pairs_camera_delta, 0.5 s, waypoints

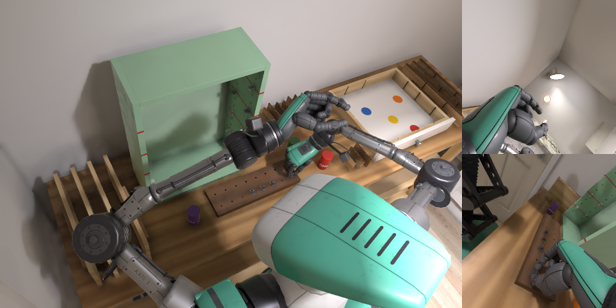R 219 67 1305, -15 60 79, -89 26 -36, 1, tips 15 35 124, 16 59 125, 6 44 68, -10 41 61, -22 40 55. L 229 -81 761, 98 15 -13, -19 93 -31, 9, tips 15 -30 124, 15 -65 125, 7 -43 74, -10 -40 66, -22 -39 59. Base. Camera 1126, 10 -57 -81

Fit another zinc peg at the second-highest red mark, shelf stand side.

R: position x=+3 y=-25 z=-37 grip=-1 thumb thumb_x=+1 thumb_y=+5 thumb_z=-1 index index_x=+0 index_y=-4 index_z=-1 middle middle_x=+0 middle_y=+0 middle_z=+0 ring ring_x=+0 ring_y=+0 ring_z=+0 little little_x=+0 little_y=+0 little_z=+0 | L: position x=+0 y=+0 z=+0 grip=+1 thumb thumb_x=+0 thumb_y=+0 thumb_z=+0 index index_x=+0 index_y=+0 index_z=+0 middle middle_x=+0 middle_y=+0 middle_z=+0 ring ring_x=+0 ring_y=+0 ring_z=+0 little little_x=+0 little_y=+0 little_z=+0 | base forward=+0 left=+0 turn_left=+0.0
